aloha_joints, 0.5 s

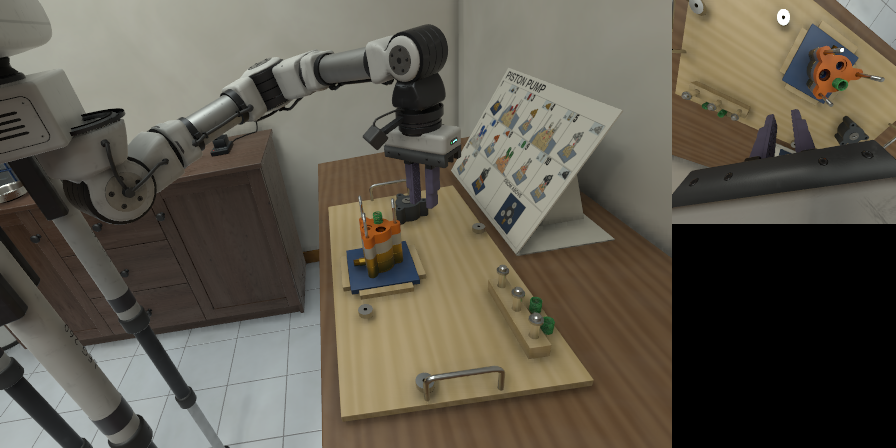R joints -29 99 81 102 79 97 85, 696 -195 190, 0 0 -100, -35 94 0, 22. Torso joints 601. Base. Camera 377 -665 504, 27 81 -52, 90 -41 -17
[-0.500, 1.734, 1.418, 1.776, 1.376, 1.689, 1.485, 0.20, 0.601, 0.000, 0.000, 0.000]

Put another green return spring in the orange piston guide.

[-0.117, 1.679, 1.518, 1.317, 1.484, 1.648, 2.026, 0.28, 0.601, 0.000, 0.000, 0.000]
